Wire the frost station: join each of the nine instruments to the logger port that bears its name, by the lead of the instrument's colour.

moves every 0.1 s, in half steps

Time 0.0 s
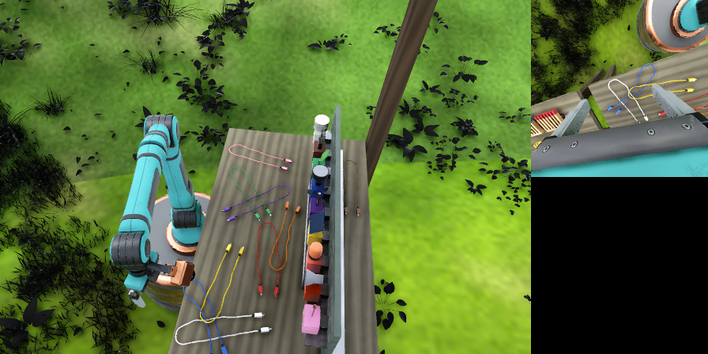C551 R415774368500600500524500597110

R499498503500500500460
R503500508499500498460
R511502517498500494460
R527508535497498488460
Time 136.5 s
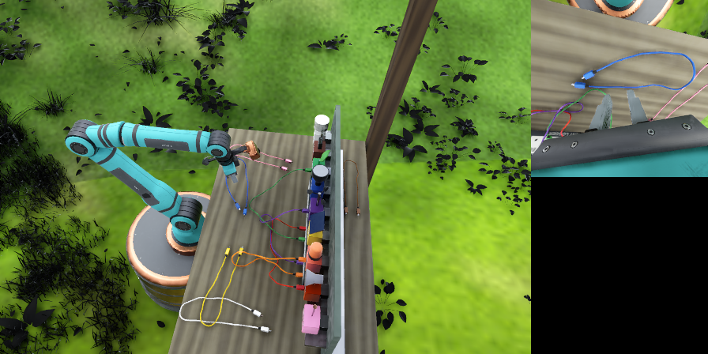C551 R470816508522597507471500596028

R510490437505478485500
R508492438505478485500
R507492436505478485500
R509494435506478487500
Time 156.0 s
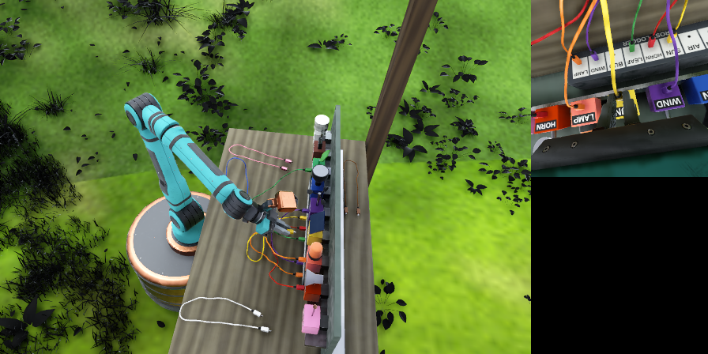C551 R527801433580559490512500599013

R552502493
R533500496
hold
hold
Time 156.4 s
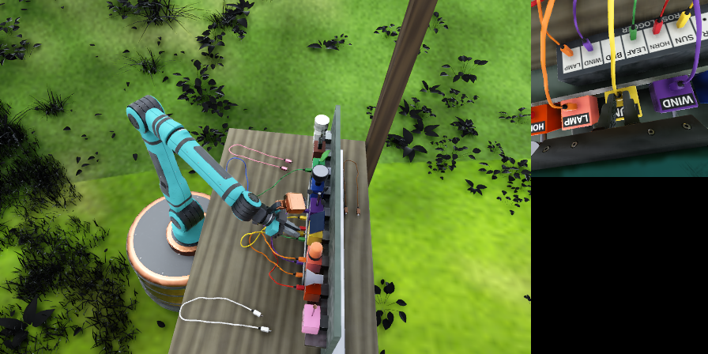C551 R534801432582557489513501599013

hold
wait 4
R497498499
hold
hold
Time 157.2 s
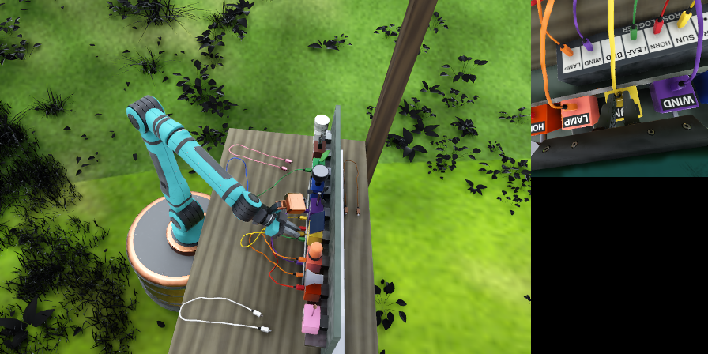C551 R534801432582556489513501599013

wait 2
R503498501501500497500
R509498499
R513498499501498497500
R513496499
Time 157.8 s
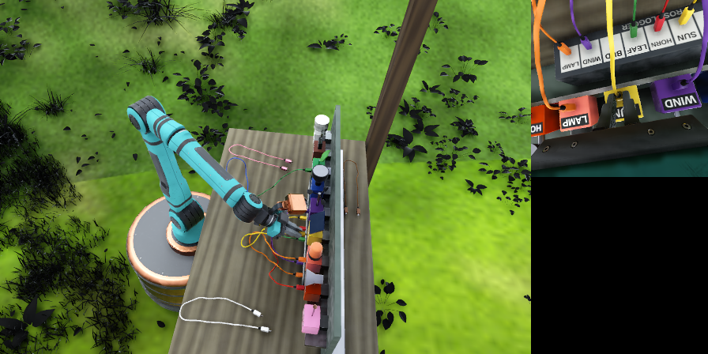C551 R536801431582556490513500599013

R512496500
R513496499
R516498499
R518498498
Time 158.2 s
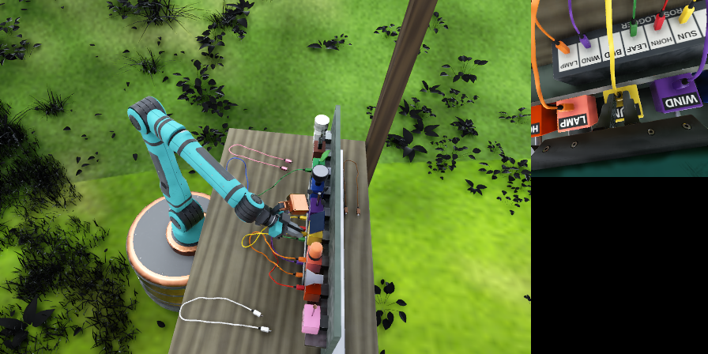C551 R537801431582556490512500599013

R522498498
R524498497
R524498497
R500498500499500498500
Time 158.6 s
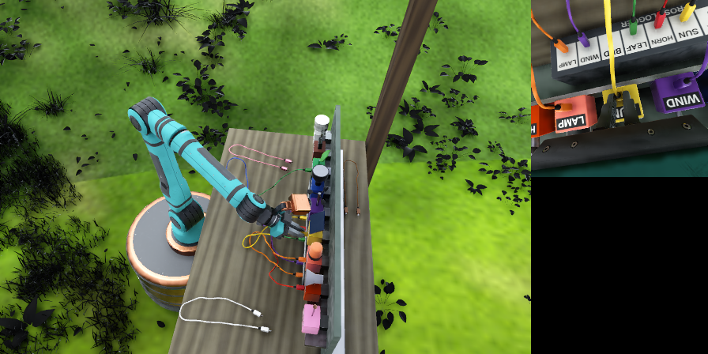C551 R538801431582557490512500599013

hold
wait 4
R498498501500500500500
hold
hold
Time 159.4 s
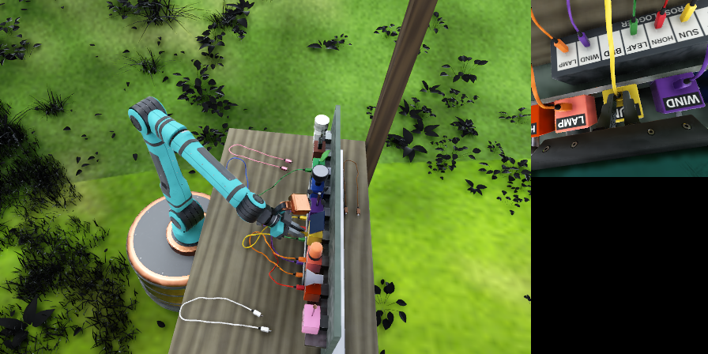C551 R538801431582557490512500599013

hold
R498498501500500500515
hold
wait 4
R497496502
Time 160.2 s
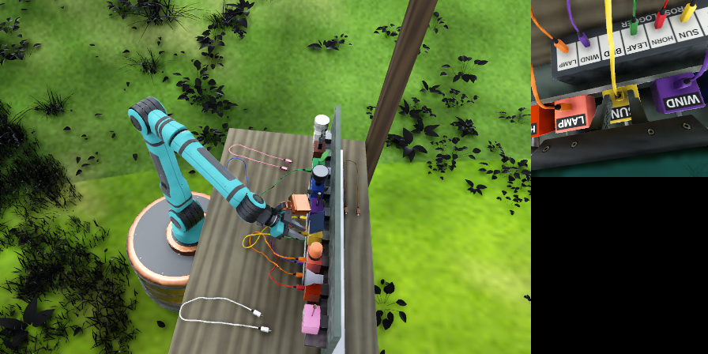C551 R538801431582557490512500599028

R494494502501500497500
R491490501500502496500
R481482503501502497500
R467476504499500503500
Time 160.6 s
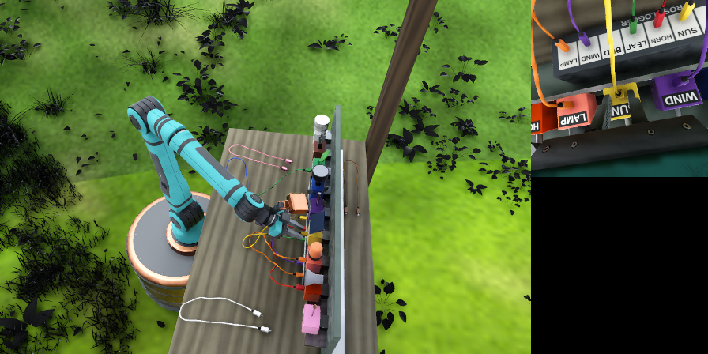C551 R536800431582556490513500599028

R443470508501500509500
R425470510501500513500
R413478501501502516500
R410490489502504518500
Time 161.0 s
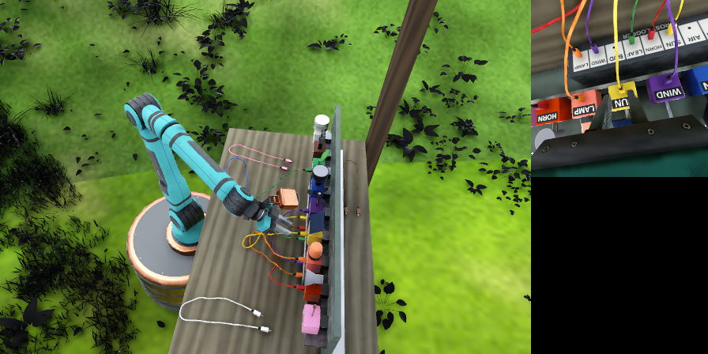C551 R523795432578562490513500599028

R417508463502510515500
R429522436502514511500
R441536407500518504500
R451546389501522502500
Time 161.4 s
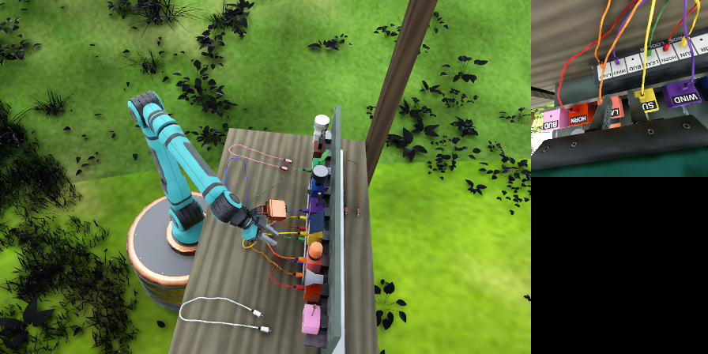C551 R511799421573566484521500598028

R456552379499524498500
R459552377499526498500
R458554375498524497500
R458552375498526497500
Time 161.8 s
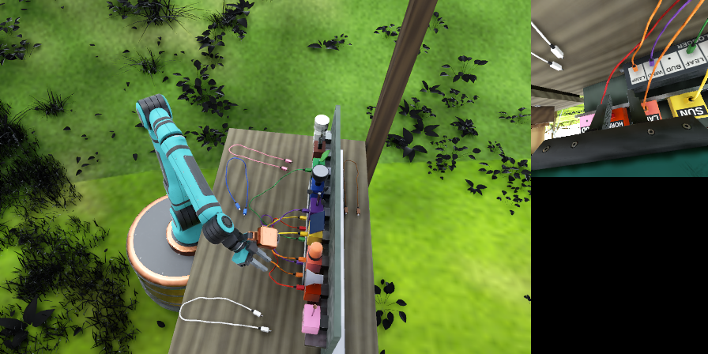C551 R504809399571565474535499594028

R458552375498524497500
R460552378496526498500
R463556391494522494500
R468562409494520490500
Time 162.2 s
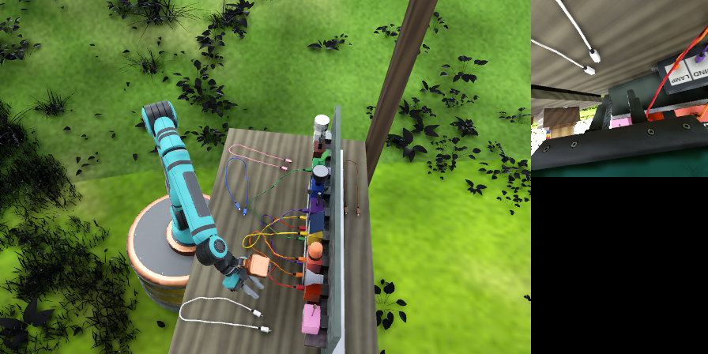C551 R497819379569563463547499588028

R478562436491514487500
R487562461491510487500
R494548483491504487500
R496534493494502490500
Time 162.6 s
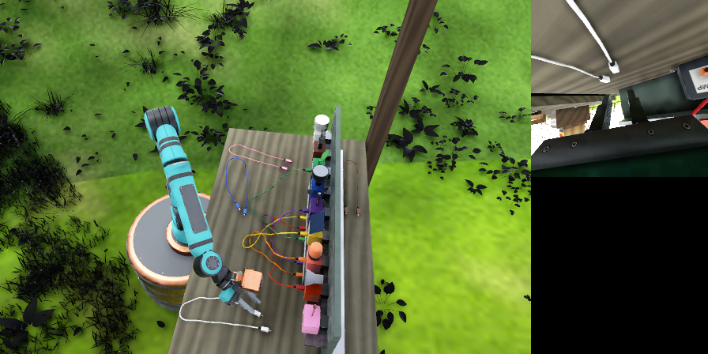C551 R495829371572555457552499586028

R497516499
hold
R499500503
hold
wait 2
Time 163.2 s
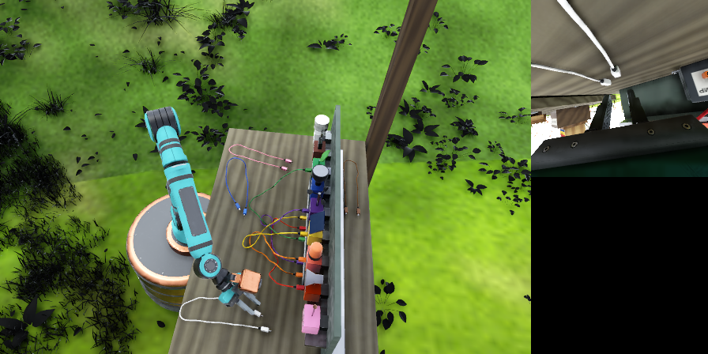C551 R495831371572553456552499585028

hold
R499496503
R500496504
hold
R499496503
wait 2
R499504503500498500500
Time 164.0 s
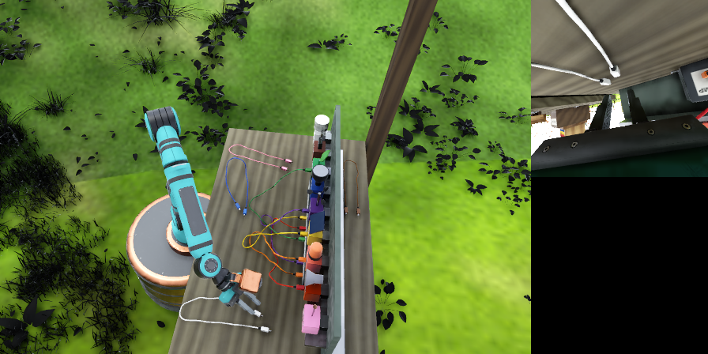C551 R495831371572553456552499585028

R498512504498496501500
R498526504498492501500
R498536504498490501500
R499542503501492502500
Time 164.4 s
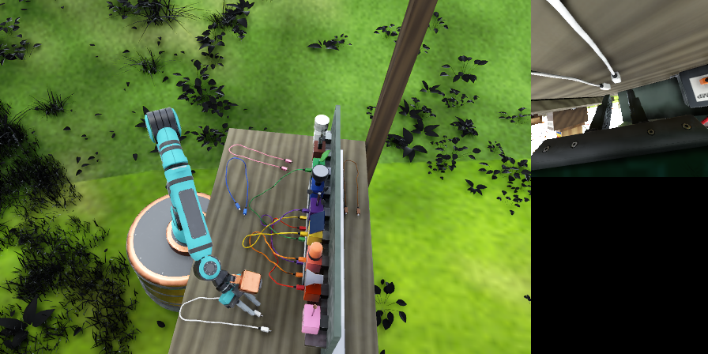C551 R495834372574554459549500587028

R499542503
R499530503500498500500
R498520504
R498508501
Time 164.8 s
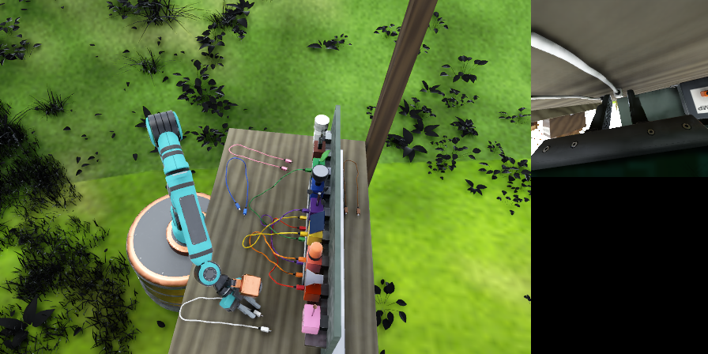C551 R495841372574554460547500588028

hold
hold
hold
R499498503500500500472
hold
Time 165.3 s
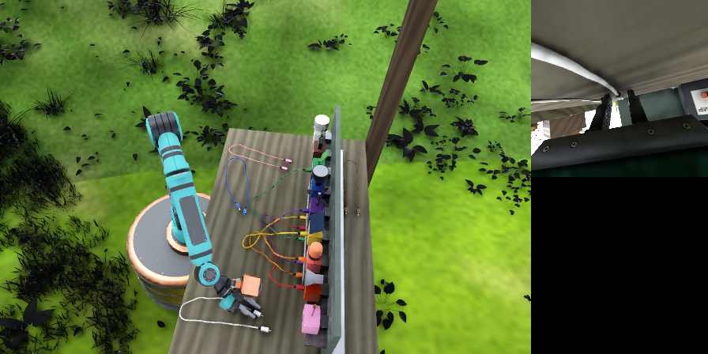C551 R495842372574554461547500588028

hold
hold
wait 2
R497490502
R494480506
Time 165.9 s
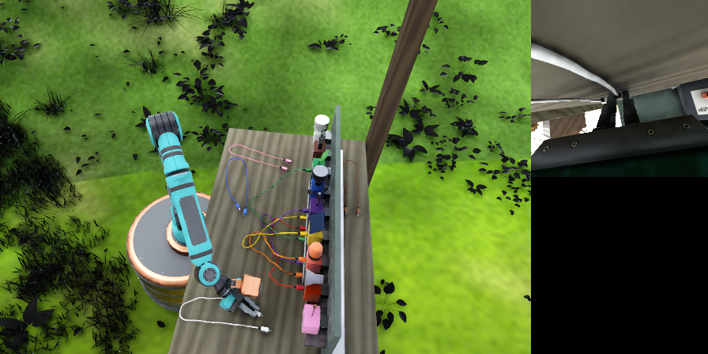C551 R495841372574554461547500588013

R483462514502498503500
R469448527504496507500
R449434542508494512500
R433428559509492513500
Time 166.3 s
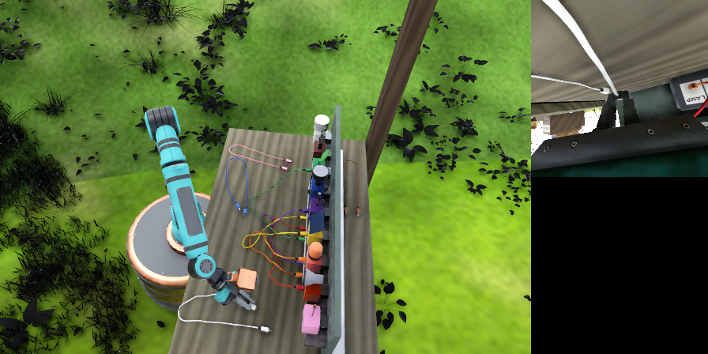C551 R489833377573558464544500590013

R425428576510492515500
R429434590510490515500
R445444607509490511500
R459452618507490507500
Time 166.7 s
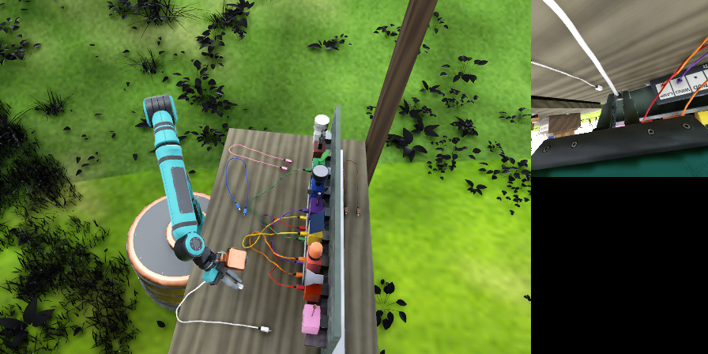C551 R478822393570566471539498592013

R476460629504490502500
R484464636503490501500
R489466640504490500500
R489466640504490500500
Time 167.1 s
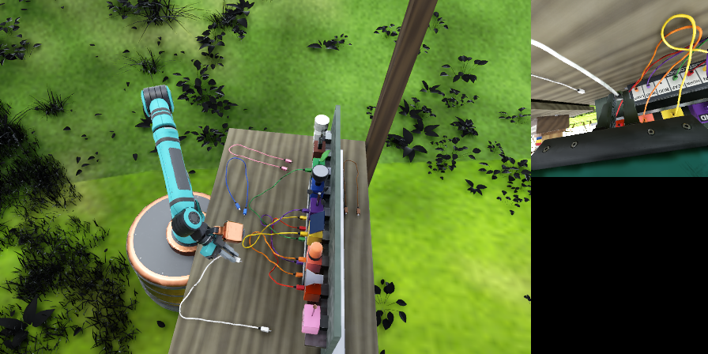C551 R475816416571567476534496594013

R493466637503490498500
R497470637502490499500
R508478635503490498500
R518488633504490500500
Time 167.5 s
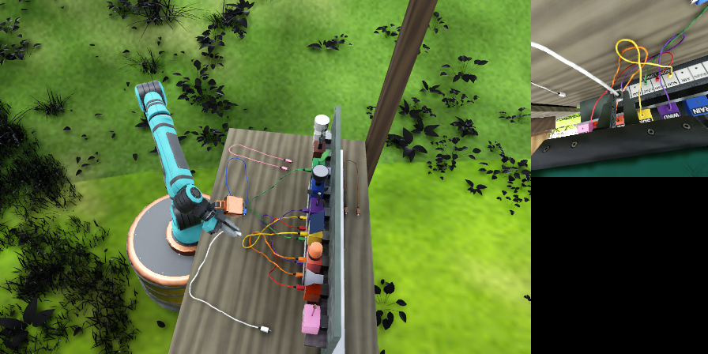C551 R476811440572566481529495596013

R531498623504490500500
R540504615503492498500
R543508605502492499500
R543508598503492498500
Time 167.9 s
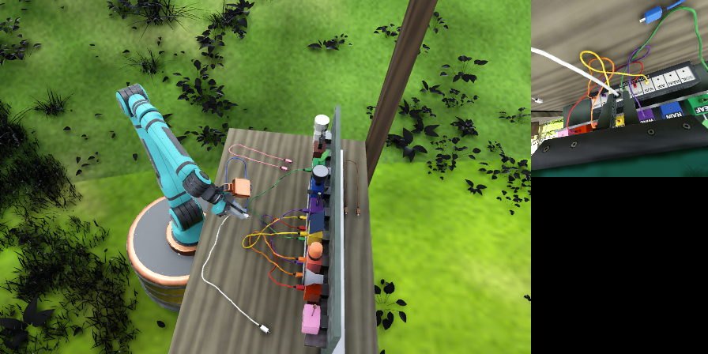C551 R483812460573567485525494597013

R542508592503492498500
R545508585503492498500
R547510584502492499500
R553512580502492499500
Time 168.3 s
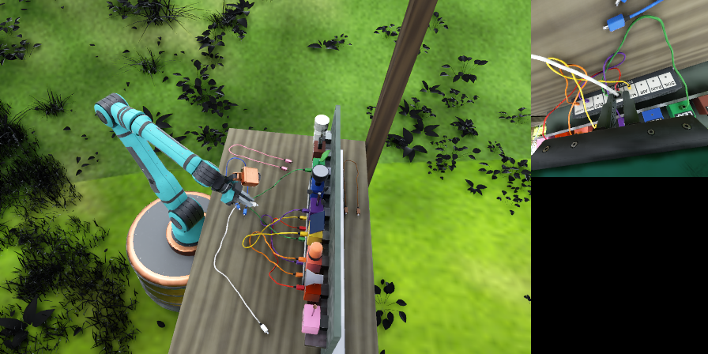C551 R490814476574567489521493598013

R570514572503492498500
R591518561503492498500
R614524541503490498500
R631530523504490495500
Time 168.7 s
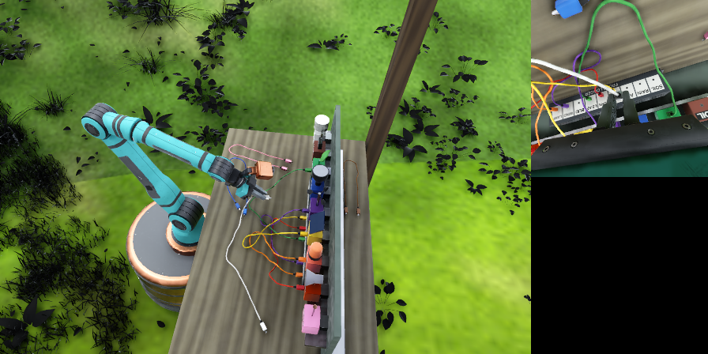C551 R506817485575566494516491598013

R636536506504492491500
R633542496500496486500
R616544492498500482500
R598544490499502479500
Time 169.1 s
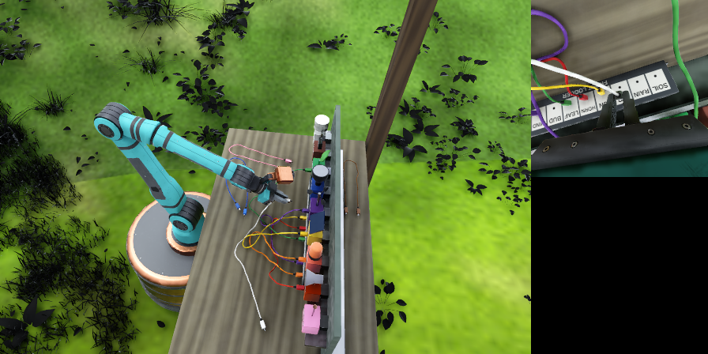C551 R528824485580560496512490599013

R579542490498502482500
R565540490498502485500
R548536493498502489500
R530528495
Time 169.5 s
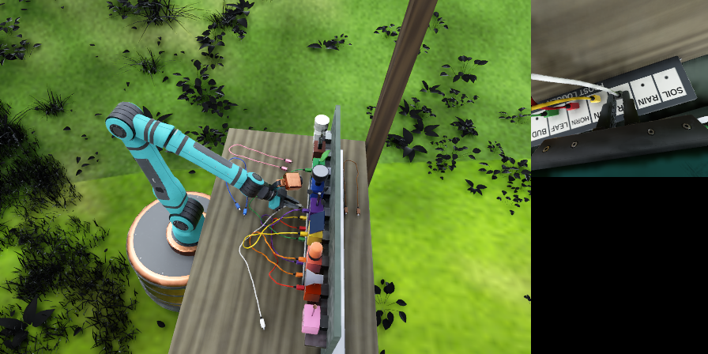C551 R539832484585553495513490599013

R515518498
hold
hold
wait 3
R497498499
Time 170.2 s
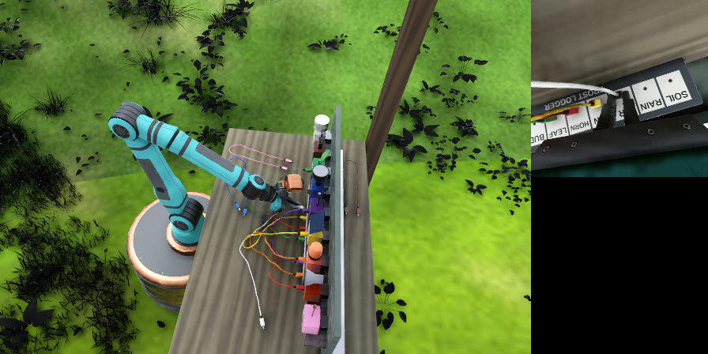C551 R540833483585552495513490599013

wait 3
R500498500
R503498498
R508498497
R511498498
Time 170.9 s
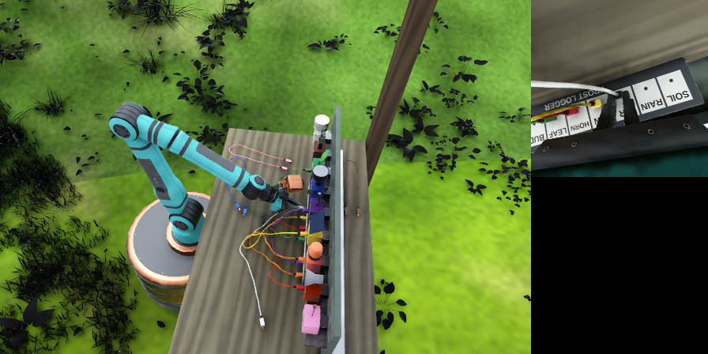C551 R541833483585553495513490599013

R512498500
R512498500
R512498500
R513498499
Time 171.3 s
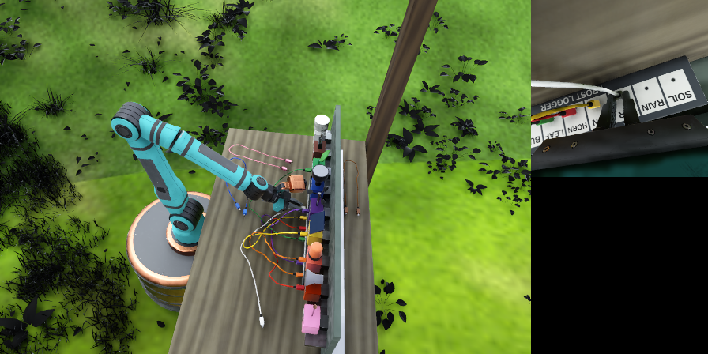C551 R543834483585553495513490599013

R515498498
R517498496500500500500
R515498498
R517498496
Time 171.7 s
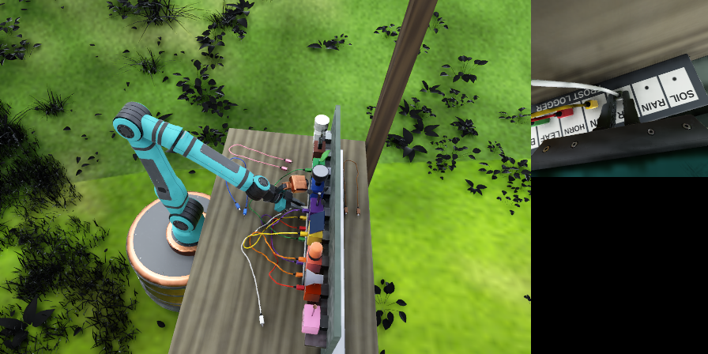C551 R545834483585553495512489599013

R500498500
hold
hold
R499498498
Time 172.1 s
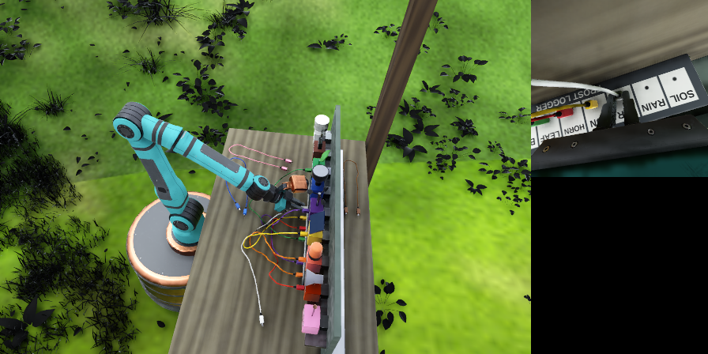C551 R545834483585553495512489599013

hold
hold
R498498501500500500500
hold
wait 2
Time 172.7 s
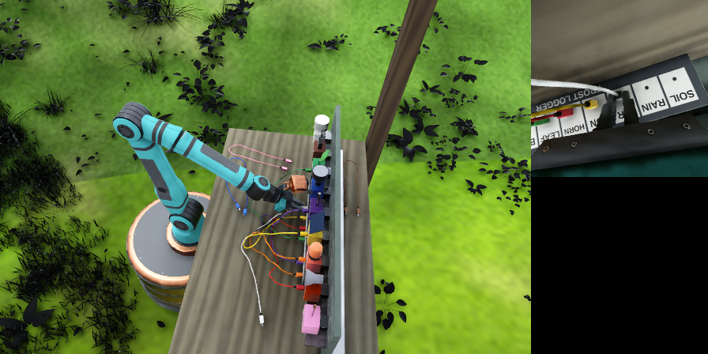C551 R545834483585553495512489599013

R497498499500500500515
hold
hold
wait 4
R496494500
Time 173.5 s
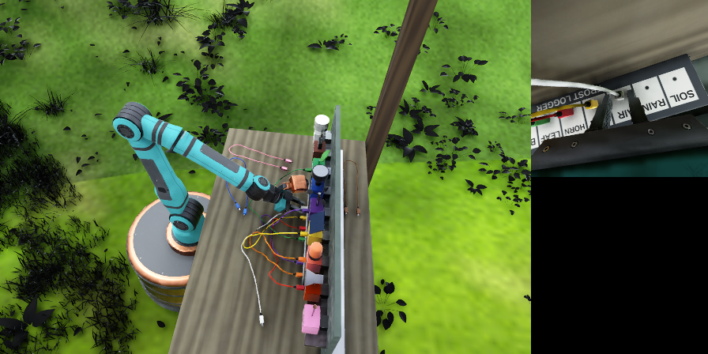C551 R545834483585553495512489599028

R493490500
R482480502
R469470503499500503500
R452460507500500507500
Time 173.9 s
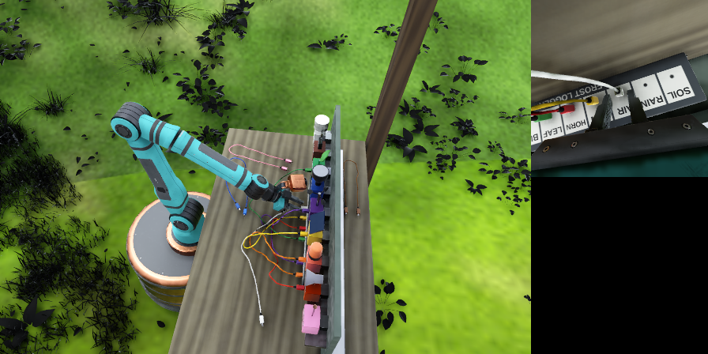C551 R542831483585553495512489599028

R442456509500500512500
R435456510502498515500
R430454521501498521500
R427452535502498525500
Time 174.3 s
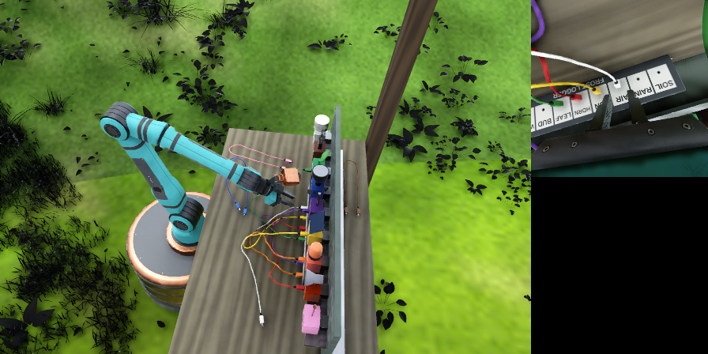C551 R532824485580560497512489599028

R437454561501500528500
R456458583500502526500
R477466602498504523500
R493472609497504518500
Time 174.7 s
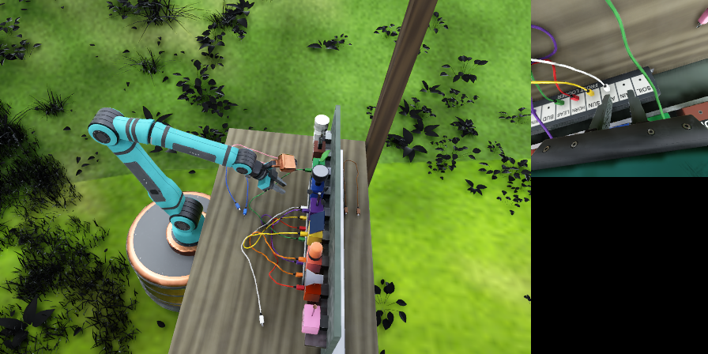C551 R523816498570572496514492599028

R501482613496504512500
R505492616496504505500
R503500617496504500500
R503510617494504494500
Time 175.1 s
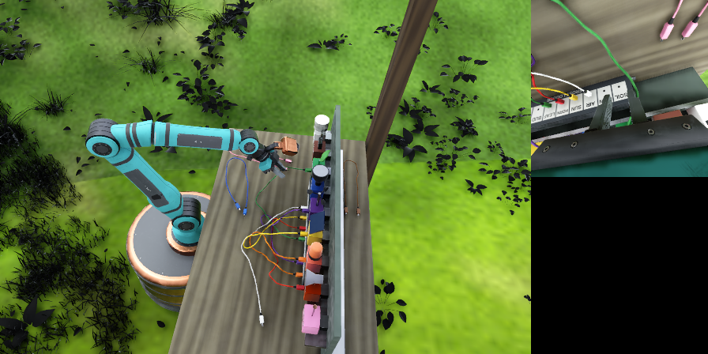C551 R524814517566575491518496598028

R505520616494504487500
R507532614493504481500
R505544608492504477500
R504552592491502475500
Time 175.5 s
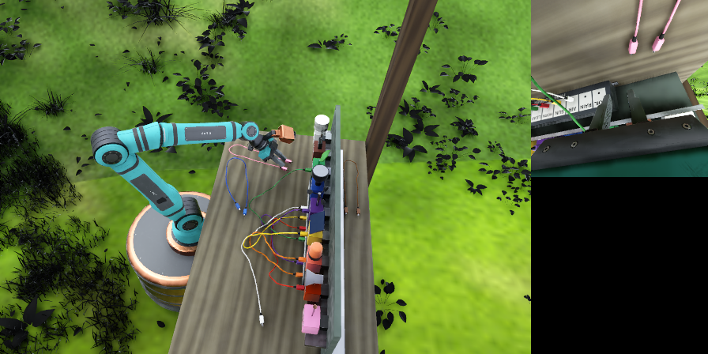C551 R525819537572568485521499598028

R501558565493502474500
R501554539495500477500
R497544518498500482500
R497528507498498489500
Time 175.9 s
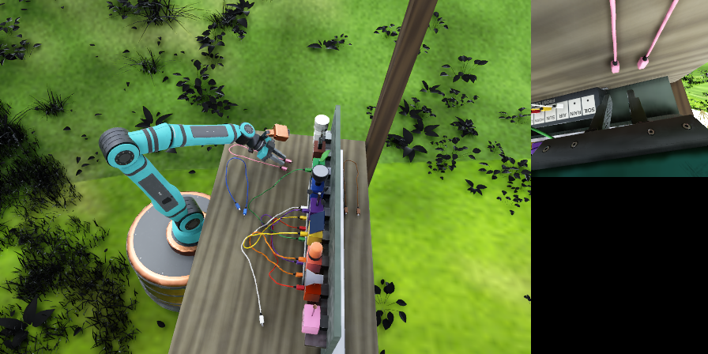C551 R526829546581556482521500598028

hold
hold
hold
hold
hold
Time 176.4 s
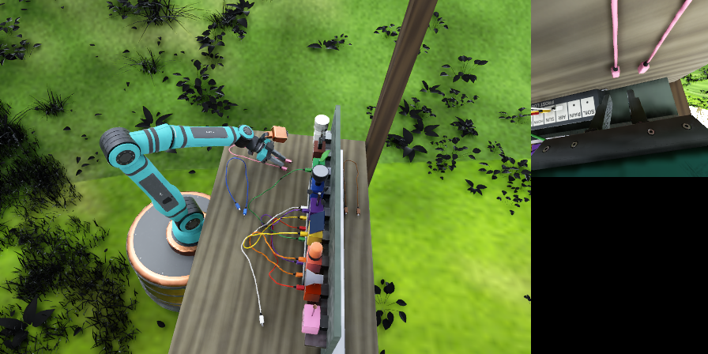C551 R525830546582554482521500598028

R498502501500506500500
R500508500500510500500
R500516500502518499500
R500524500502524499500
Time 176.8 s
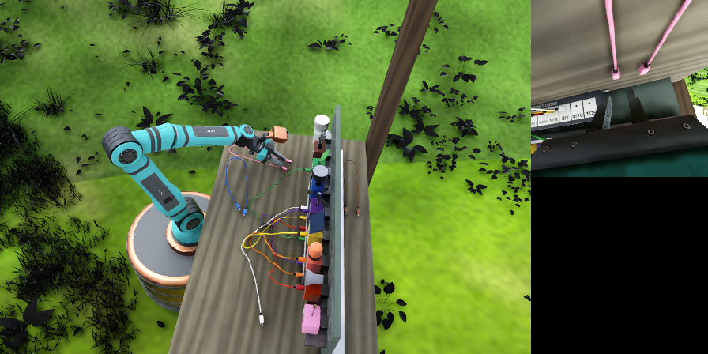C551 R525832546581555478526500597028

R498528501499528498500
R499532503499528498500
R499534503500520500500
R498534501500514500500
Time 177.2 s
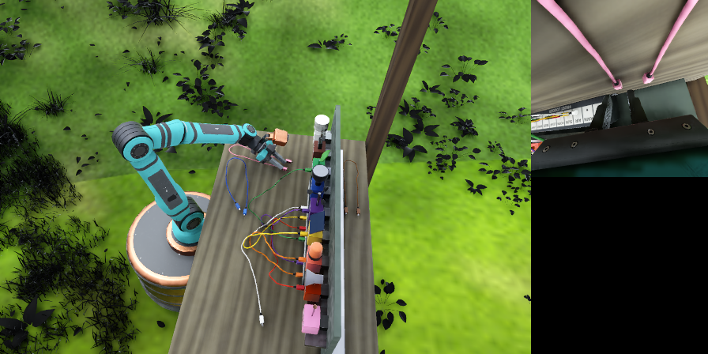C551 R526838546577554466541499591028

R497528499
R497520499
hold
R499502498
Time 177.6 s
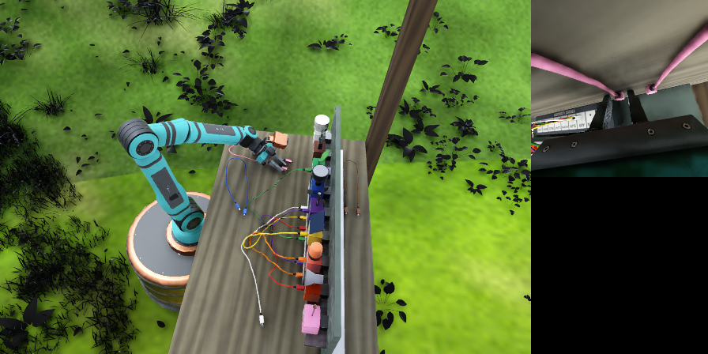C551 R526842546576554464543500590028

hold
hold
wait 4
R496498498500500500472
hold
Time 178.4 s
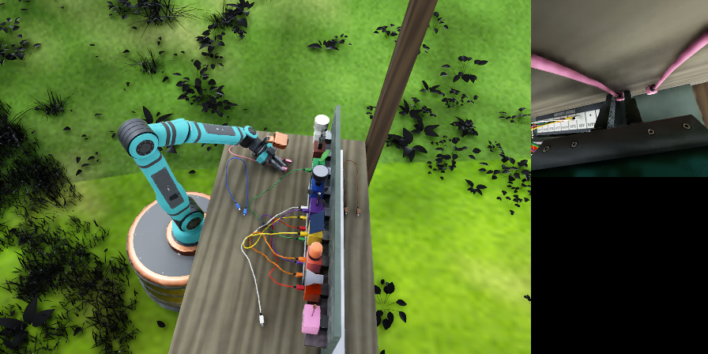C551 R526842546576554464543500590013

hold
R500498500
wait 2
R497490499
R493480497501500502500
